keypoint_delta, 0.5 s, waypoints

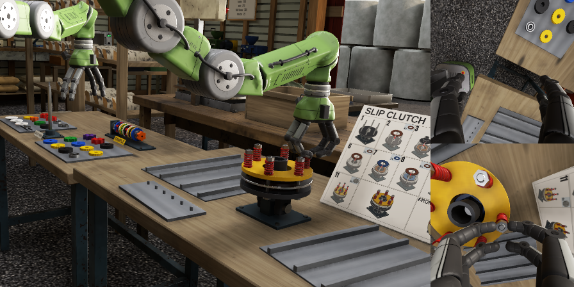R 246 274 1119, 0 100 -1, 95 0 32, 15, tips 18 -16 131, 18 16 131, -18 13 130, -18 -13 130. L -427 214 1585, 0 100 1, 46 -1 89, 126, tips 19 74 147, 18 -74 147, -18 -74 146, -18 74 147. Base. Camera 1250, 1 22 98, 100 -6 0

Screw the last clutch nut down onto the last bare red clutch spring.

R511501512523500468479500535t500494500i500505500m500506500r500494500 L499500501502501498499501500t500499501i500501500m500500500r500501499 B500500500
